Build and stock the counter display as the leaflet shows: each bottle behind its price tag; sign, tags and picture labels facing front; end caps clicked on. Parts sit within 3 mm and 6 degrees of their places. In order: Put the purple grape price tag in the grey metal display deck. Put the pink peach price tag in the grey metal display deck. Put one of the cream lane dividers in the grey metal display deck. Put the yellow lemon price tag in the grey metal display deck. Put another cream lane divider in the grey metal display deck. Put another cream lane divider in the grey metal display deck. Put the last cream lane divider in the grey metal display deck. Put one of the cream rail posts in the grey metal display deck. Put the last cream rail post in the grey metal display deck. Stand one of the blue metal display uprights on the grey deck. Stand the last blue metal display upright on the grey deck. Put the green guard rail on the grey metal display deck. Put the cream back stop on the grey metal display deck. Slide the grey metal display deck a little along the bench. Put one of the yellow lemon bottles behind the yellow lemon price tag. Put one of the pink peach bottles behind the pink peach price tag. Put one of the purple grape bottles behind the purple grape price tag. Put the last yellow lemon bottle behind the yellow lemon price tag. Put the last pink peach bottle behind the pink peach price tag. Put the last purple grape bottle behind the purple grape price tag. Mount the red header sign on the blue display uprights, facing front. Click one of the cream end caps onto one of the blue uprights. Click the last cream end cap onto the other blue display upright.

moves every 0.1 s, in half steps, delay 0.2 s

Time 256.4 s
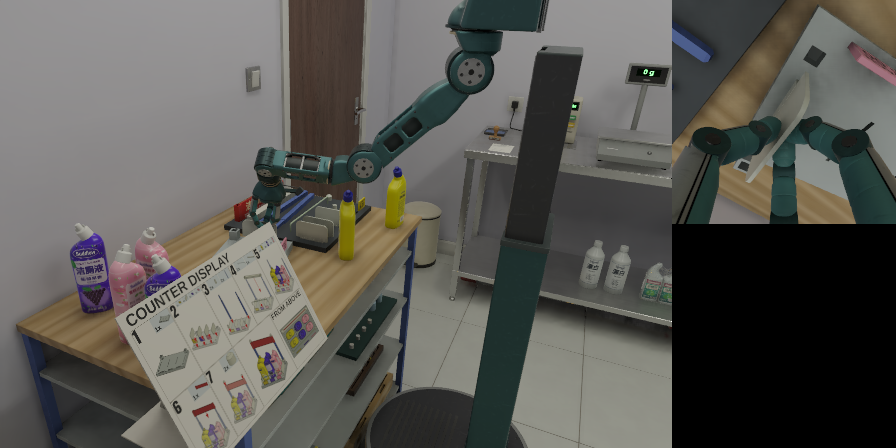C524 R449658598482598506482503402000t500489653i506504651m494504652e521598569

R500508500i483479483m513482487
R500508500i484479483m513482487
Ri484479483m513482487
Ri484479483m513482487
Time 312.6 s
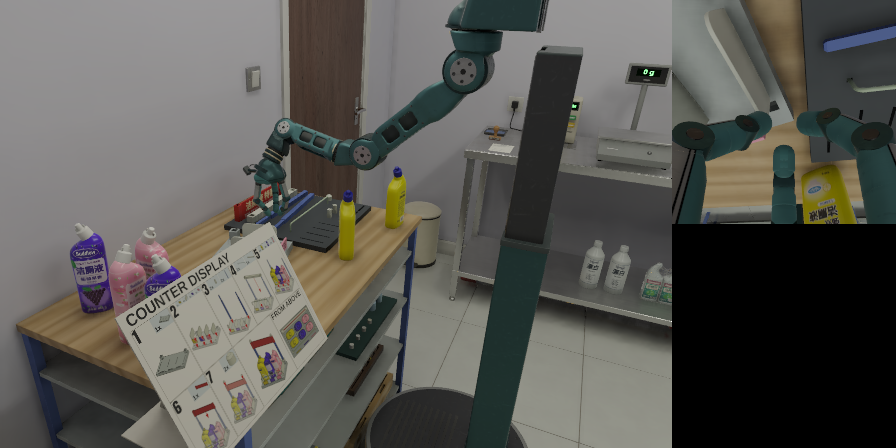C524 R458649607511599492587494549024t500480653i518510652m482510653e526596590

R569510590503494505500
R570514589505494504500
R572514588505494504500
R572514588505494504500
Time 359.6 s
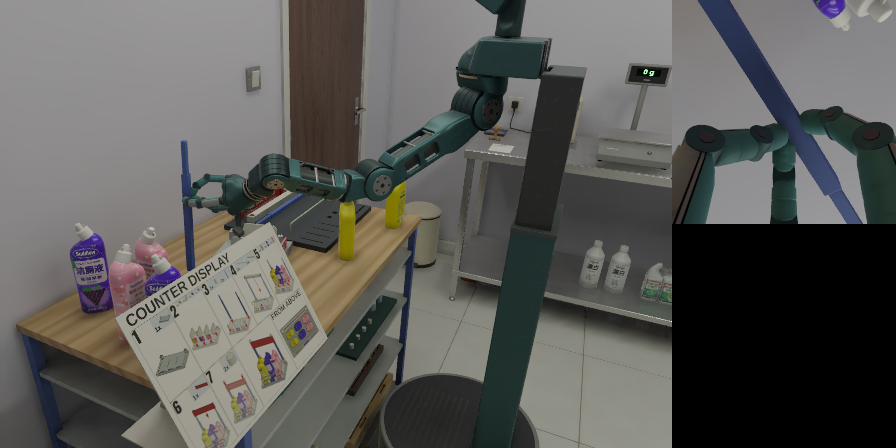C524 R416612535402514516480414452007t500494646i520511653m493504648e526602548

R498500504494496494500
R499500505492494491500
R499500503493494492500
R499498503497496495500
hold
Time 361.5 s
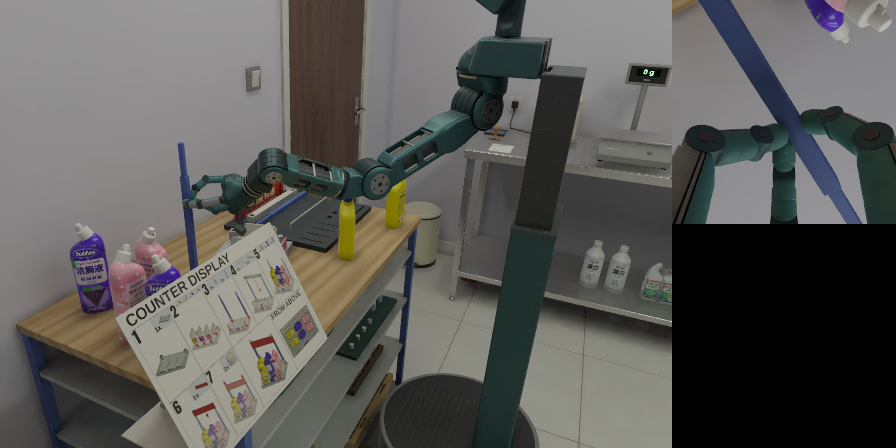C524 R416614536403521511476414455007t500494646i520511653m493504648e525602550

R502500499
R503500501
R501500502
R501502502
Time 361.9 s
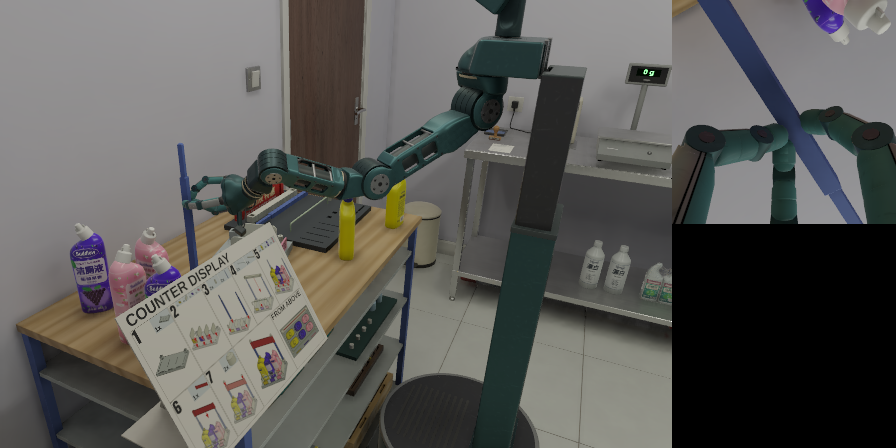C524 R416615536403521511476414455007t500494646i520511653m493504648e525602549

R498504501
R500508500
R501510502
R501510502
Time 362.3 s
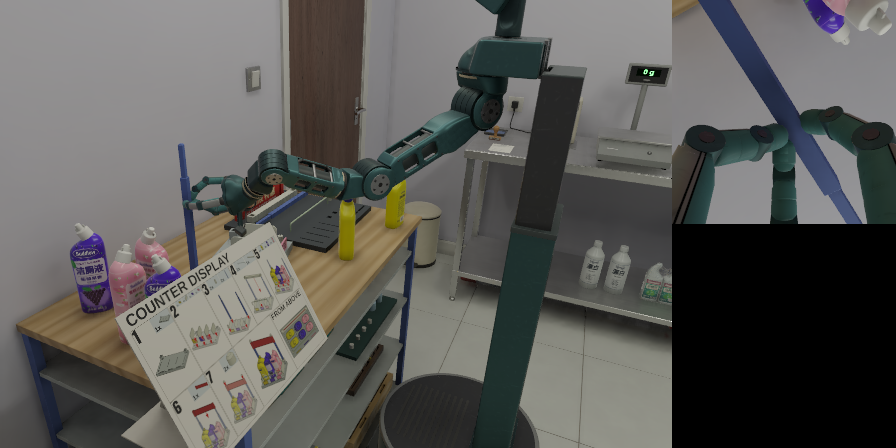C524 R416615536403521511476414455007t500494646i520511653m493504648e525603550

hold
hold
hold
R502516499
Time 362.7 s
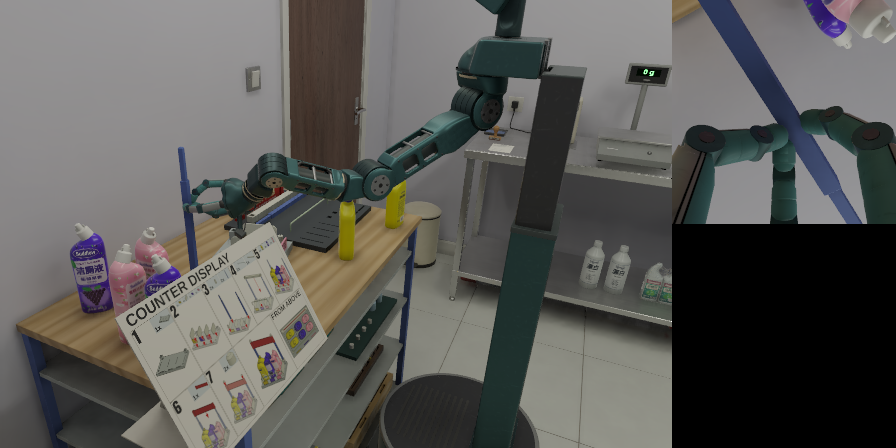C524 R416617536403521511476414455007t500494646i520511653m493504648e526603550

R502534499
R503544501
R501538502
R500524500i460477468
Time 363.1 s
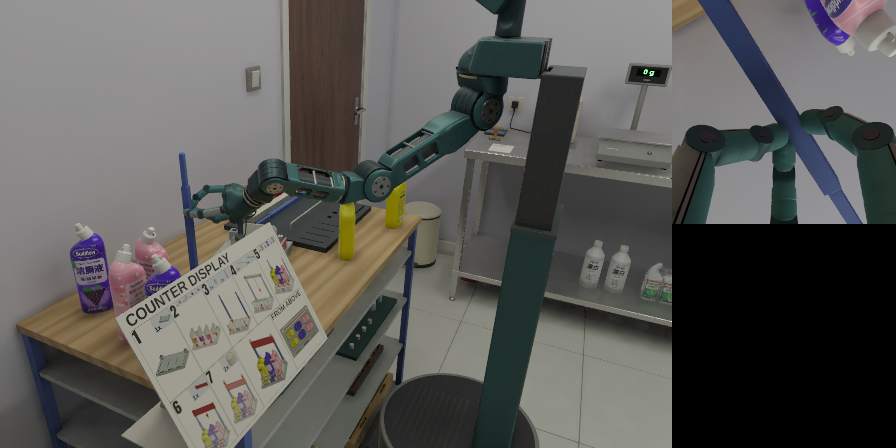C524 R416622536403521511476414455007t500494646i520511653m493504648e526604550

R498510501
hold
hold
Rt500514490m525485477
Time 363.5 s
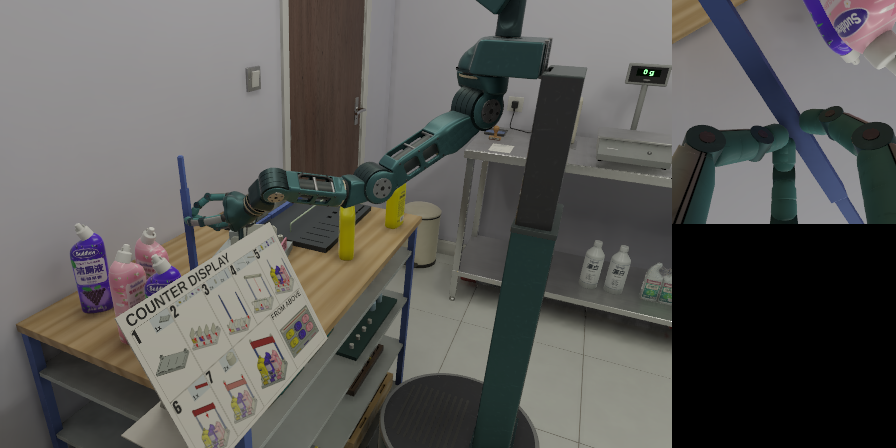C524 R416626536403521512476414455007t500495646i520511653m494504648e527605550

Rt500506495i468482478m517490486
Rt500491503i487492493m499501499
Rt500480507i501501499m485509504
Rt500480507i503502499m483510505
Ri504502499m481511505
Rt500495501m489506503
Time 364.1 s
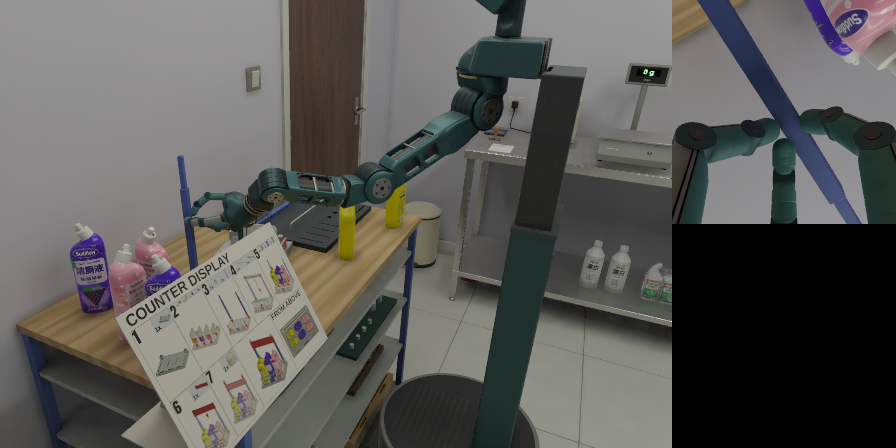C524 R416626536403521511476414456020t500482650i520511653m488507649e527605550

Ri501501500m497501500
Rm502499500
hold
hold
hold
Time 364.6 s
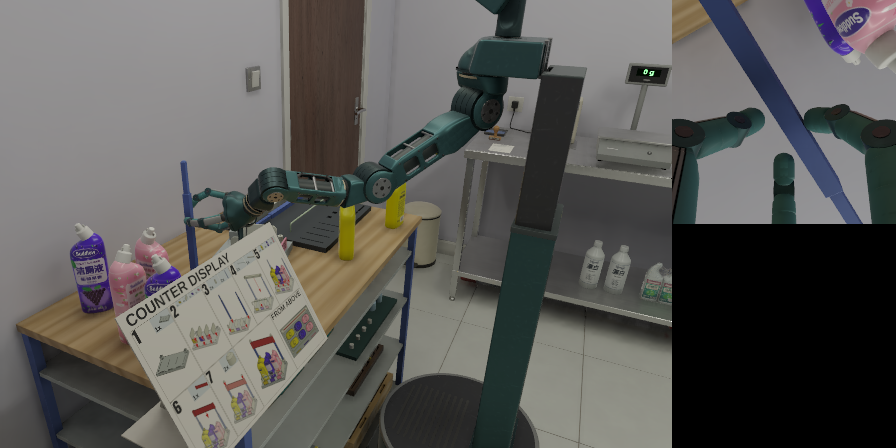C524 R416626536403521511476414455038t500474653i523513652m475514653e527605550

R504498500
R521494497
R539490496
R539486500505494497500
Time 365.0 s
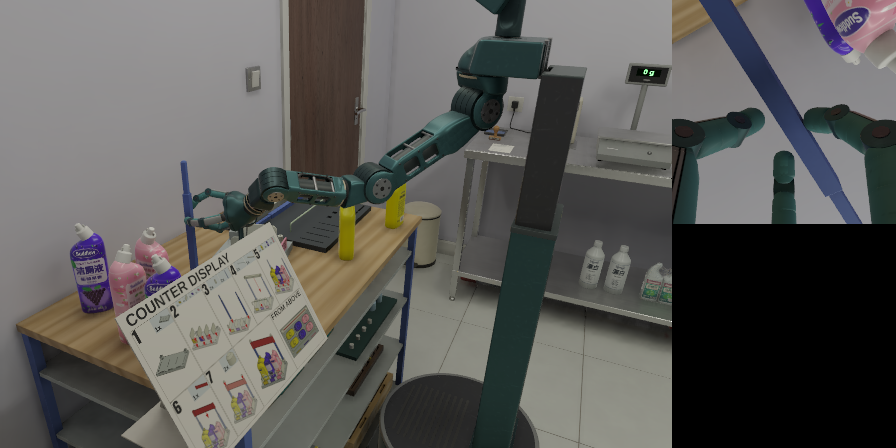C524 R416625536403521511476414455036t500474653i523513652m477513653e527605550

R527482510508486491500
R513480518513478486500
R502480524517474481500
R498480524519472480500
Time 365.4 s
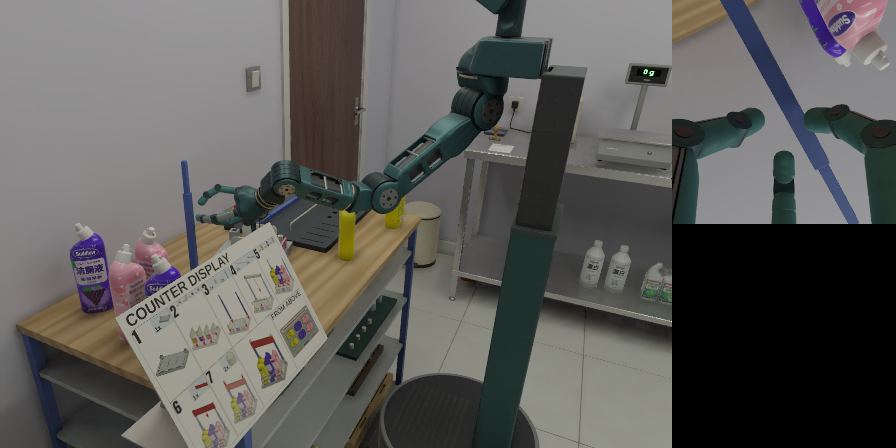C524 R423623536403524508476416452036t500474653i523513652m477513653e531612552

R496478525519472480500
R498478524520472482500
R496476525520472482500
R496478525520470482500
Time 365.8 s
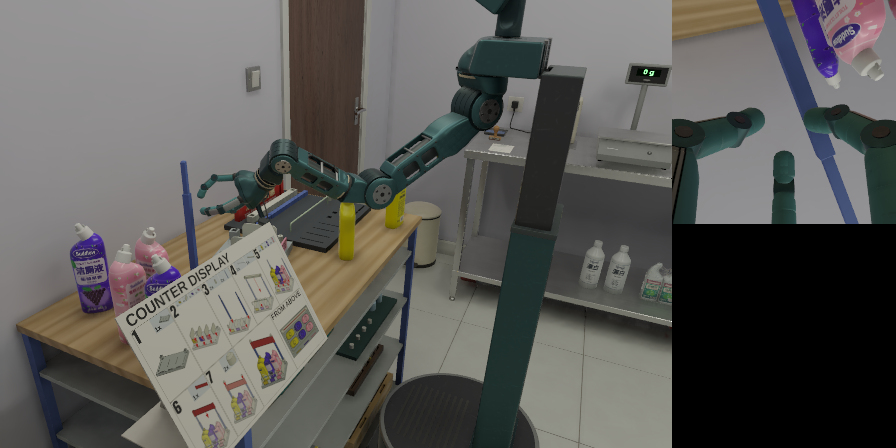C524 R423619541408539491475428436036t500474653i523513652m477513653e528611556

R496480525520470482500
R496480525521470484500
R495478524521470484500
R495478524521470484500
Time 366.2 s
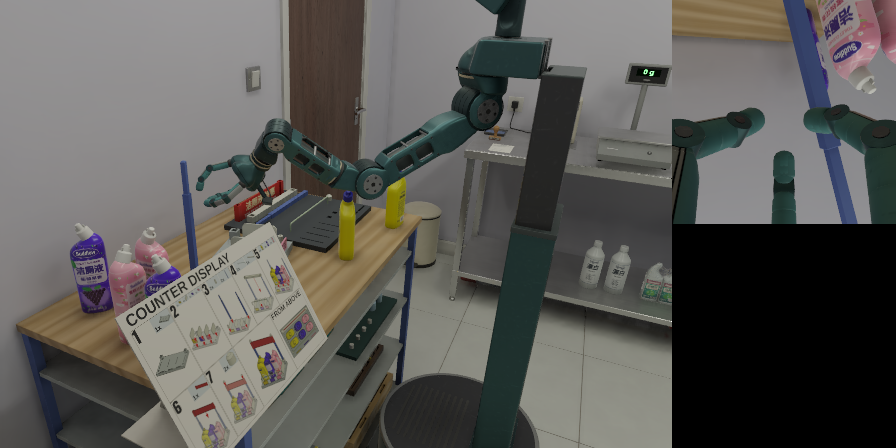C524 R423615546417552479482440422036t500474653i523513652m477513653e523606561

R495478524522470485500
R496480525520468486500
R496480525520468486500
R497480527521468488500
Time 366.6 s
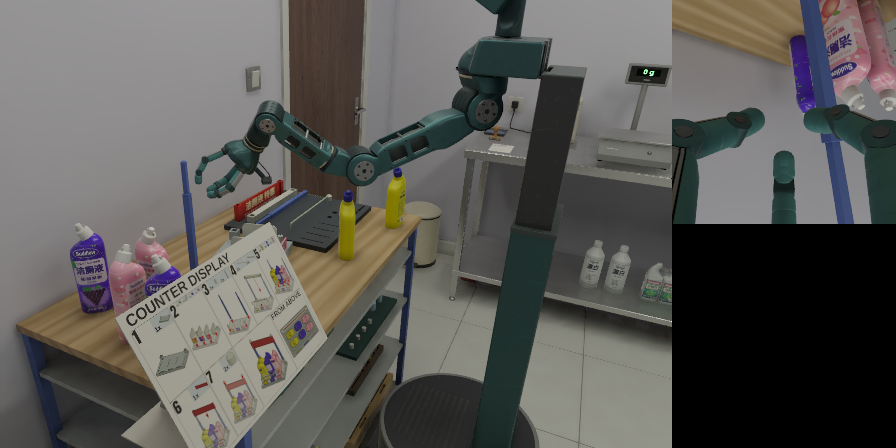C524 R422611550429565471495454411036t500474653i523513652m477513653e518599564

R496480525519468489500
R496480525519468489500
R499480526520468491500
R499480526521466492500
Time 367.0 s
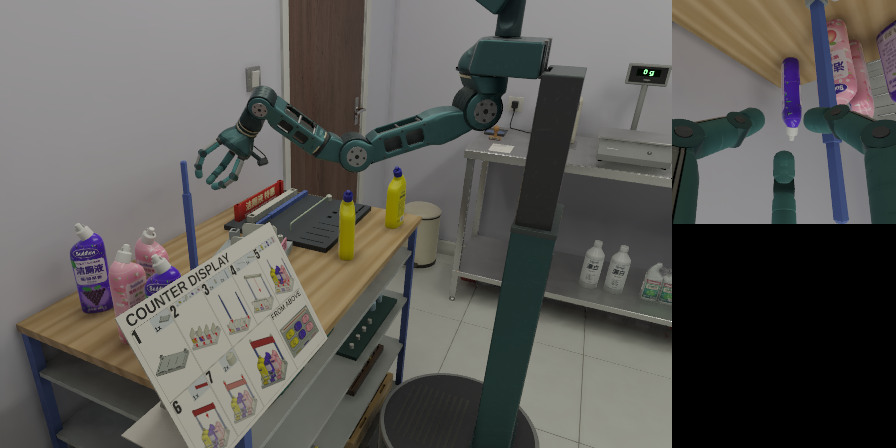C524 R422607556443575465512466407036t500474653i523513652m477513653e514591568

R501480525518466492500
R501480525518468492500
R501484525518470494500
R499486519516474495500
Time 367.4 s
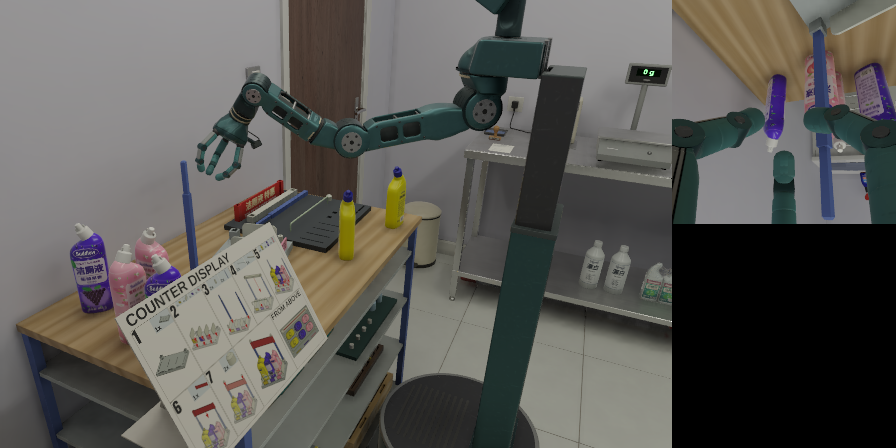C524 R422603561457583464533477408036t500474653i523513652m477513653e511583572

R499488514511480496500
R501492509505488497500
hold
hold
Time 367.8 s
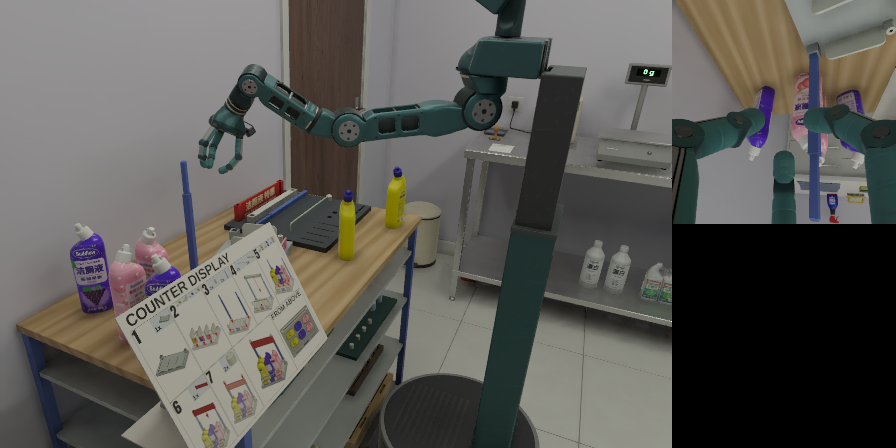C524 R422601564466588466546485413036t500474653i523513652m477513653e509576574

hold
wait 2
R501502497
hold
hold
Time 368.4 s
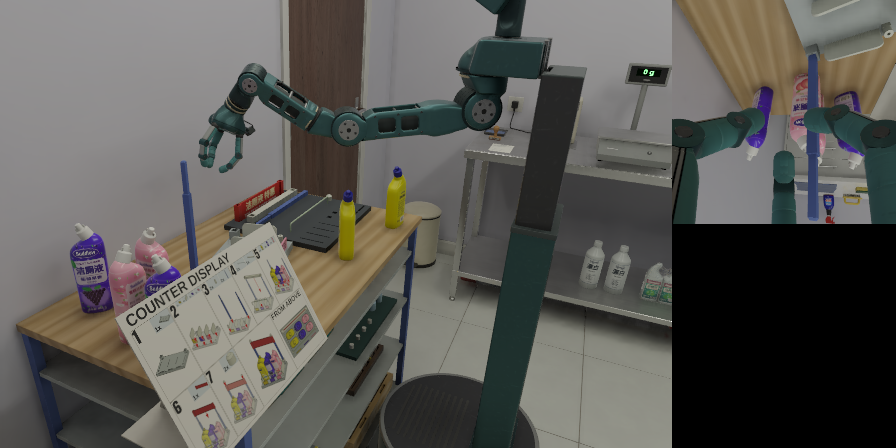C524 R422600565467588466548485414036t500474653i523513652m477513653e509576575

hold
R500500500 B498500504
B492500515
B483500531
R505498493 B475499547
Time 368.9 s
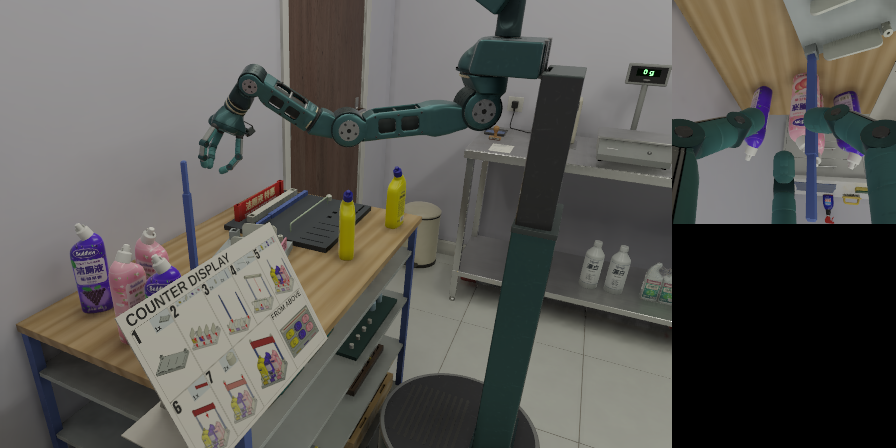C524 R423601563467588466549485414036t500474653i523513652m477513653e510576574

R508494489 B468498559
B463498567
B461498569
R503500501501500502500 B462498570
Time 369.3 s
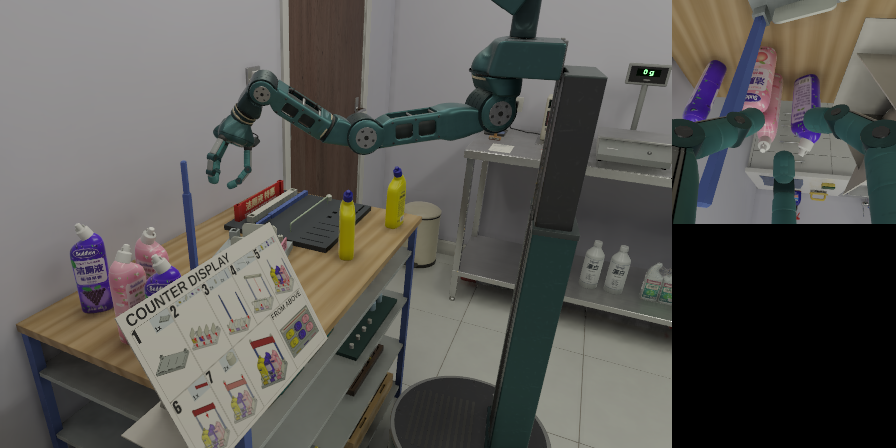C524 R433601537472588462559484421036t500474653i523513652m477513653e519576558

B465498566
R499502502 B470498557
B477499543
R495500505 B486499527
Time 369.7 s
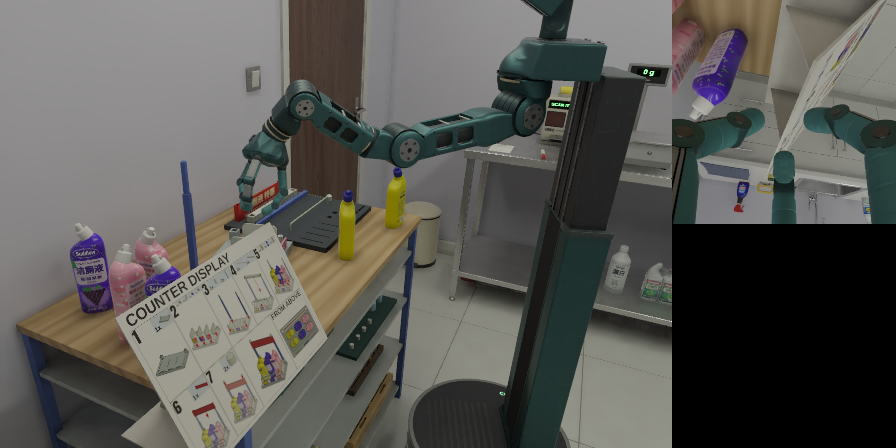C524 R463601492480588457575485435036t500474653i523513652m477513653e539576534

B494500510
R489502509 B495500494
R491502507500500498500 B489500477
R498500504 B480500460
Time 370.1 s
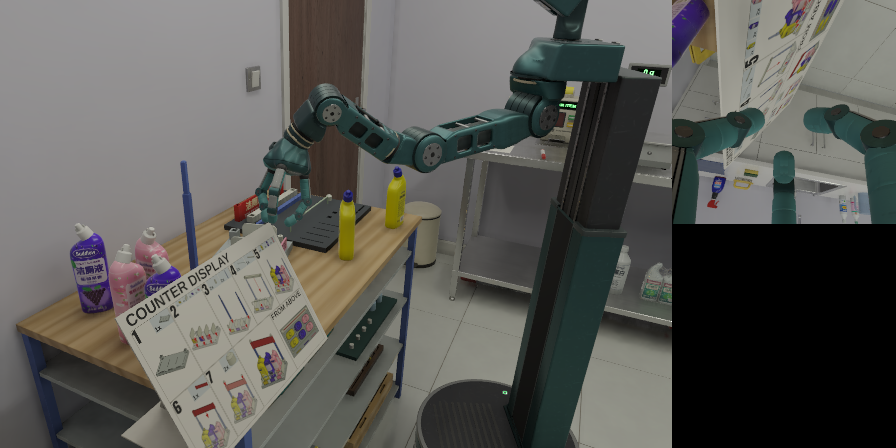C524 R474600481482588456579486440036t500474653i523513652m477513653e549576525

B472501444
R511494502 B466502432
R505496505 B462502425
B462503423
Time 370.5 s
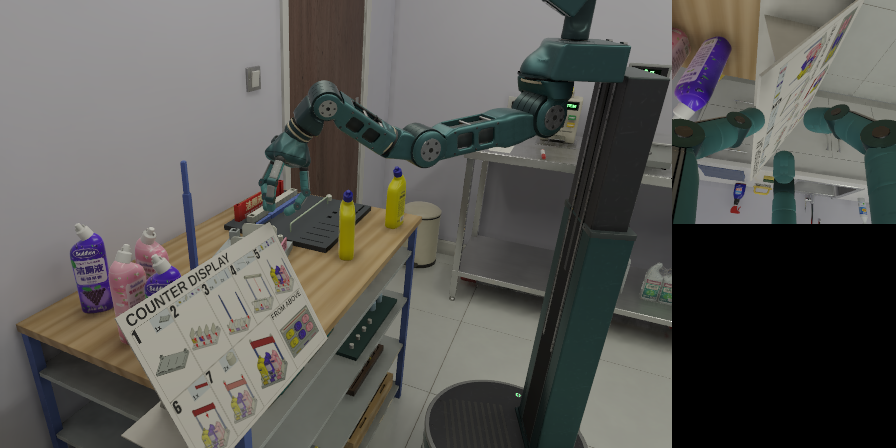C524 R473601502478588458571485431036t500474653i523513652m477513653e552576534

B463503424
B466503430
B470502442
B477501455
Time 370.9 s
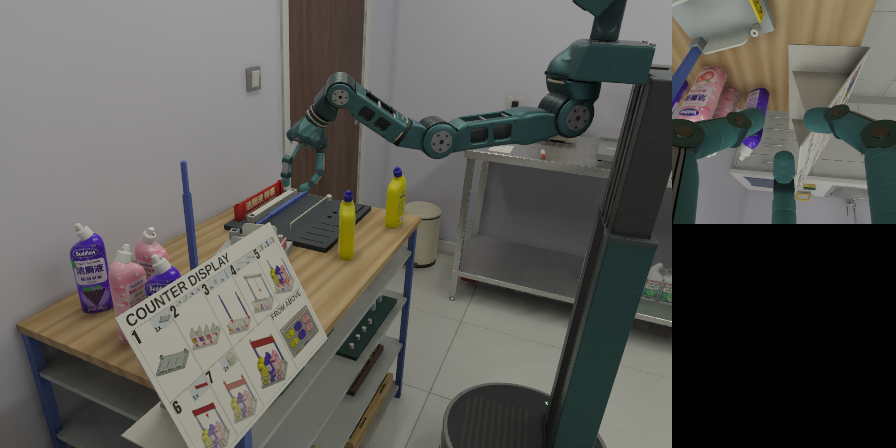C524 R478601538470588464555485418036t500474653i523513652m477513653e563576553

R498500496 B485501471
R495504496 B494501486
B503501489
R496504498 B512500480
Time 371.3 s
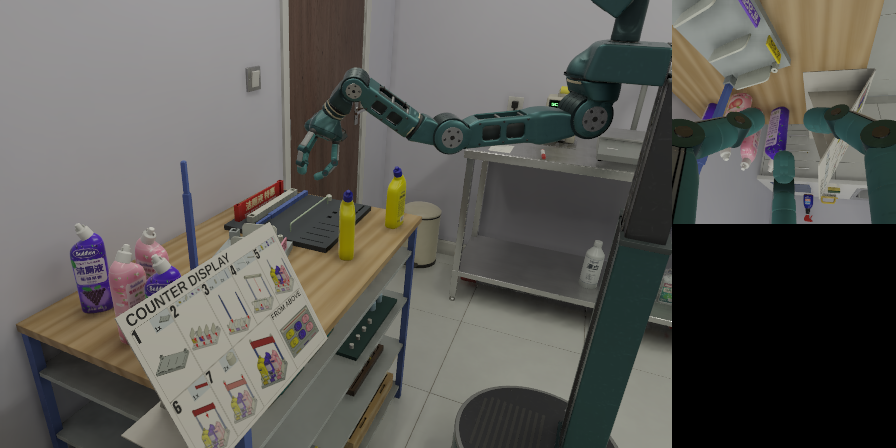C524 R485600555465588467546485412036t500474653i523513652m477513653e572576563

R497502502 B520500462
R497502509 B527499447
B533499436
R497500510 B537498428
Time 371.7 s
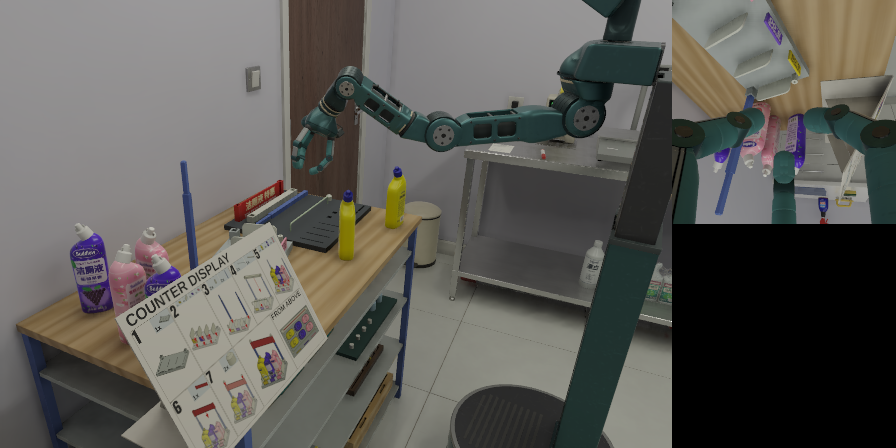C524 R482601567464588470540486410036t500474653i523513652m477513653e569576570

B538498425
R501500501 B538498424
B536498429
B531498437
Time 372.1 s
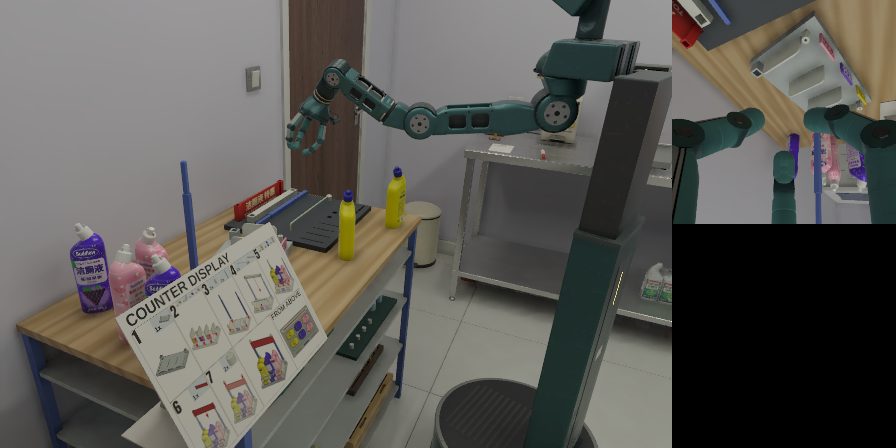C524 R474601614459588477522485404036t500474653i523513652m477513653e561576599

B525499449
B518499465
R501496491 B510500481
R499496490 B505500498
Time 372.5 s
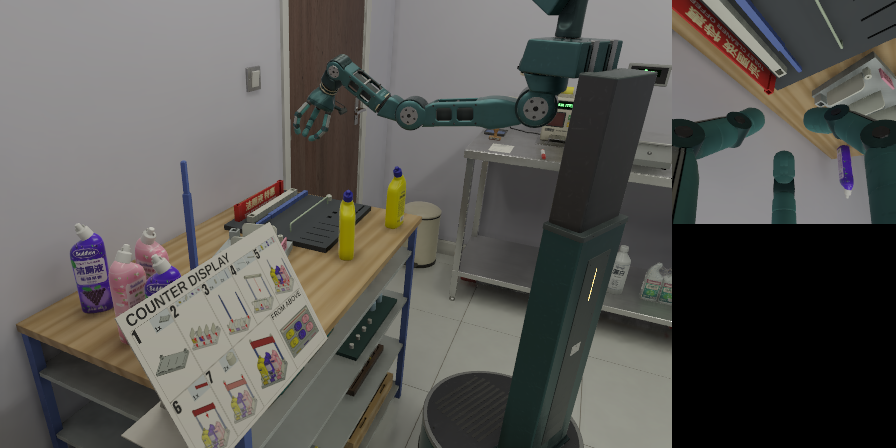C524 R477601659455588485503485401036t500474653i523513652m477513653e559576625

R499496490 B507500517
B515500534
R497502498 B524501549
R492508504 B531502560
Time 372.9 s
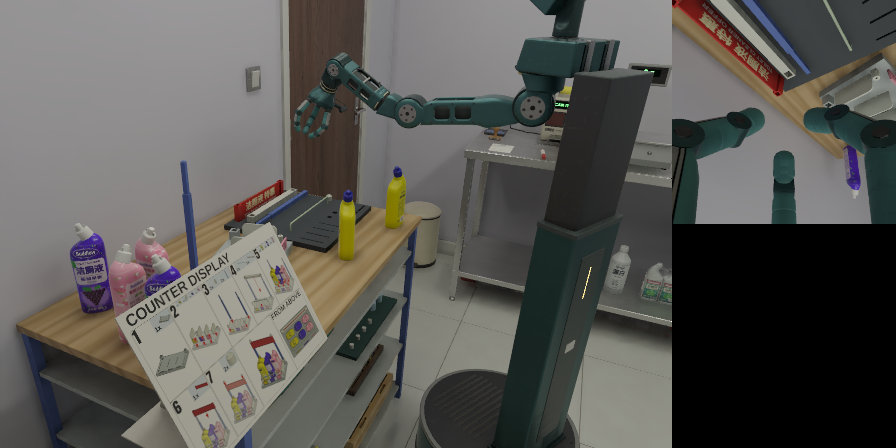C524 R475600659455588485504485401036t500474653i523513652m477513653e557576630

R492508501 B535502568
B538502572
B538502574
B537503575
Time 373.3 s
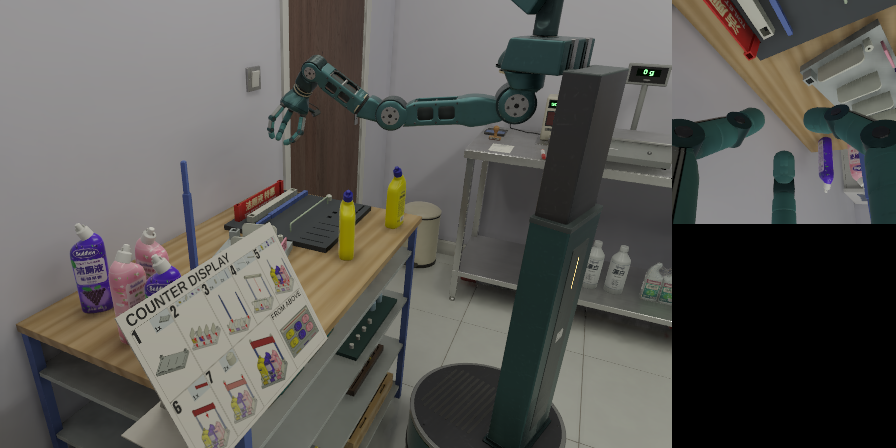C524 R457601641458588478519485403036t500474653i523513652m477513653e543576623

B534502569
B531502559
R500500503 B524501545
B516501533
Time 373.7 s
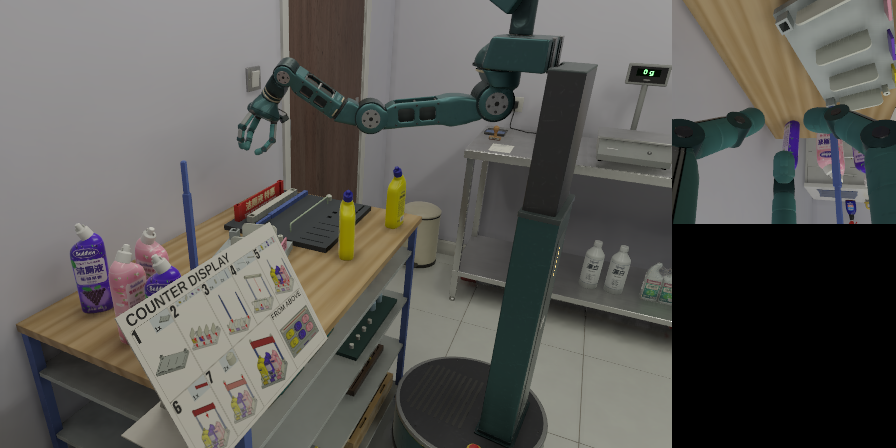C524 R437601607464588469540485410036t500474653i523513652m477513653e526576611

R504496502 B508500516
R507494503
hold
hold
